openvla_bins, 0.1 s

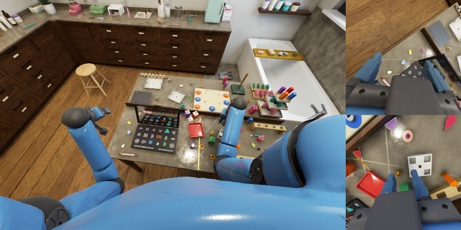R 338 52 838, 1 48 88, 86 44 -25, 37. L -383 9 655, -21 0 98, 81 -56 17, 94. Base. Camera 864, 0 -54 -84

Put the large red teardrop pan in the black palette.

151 130 133 123 134 139 99 128 128 128 128 128 128 255 128 128 128
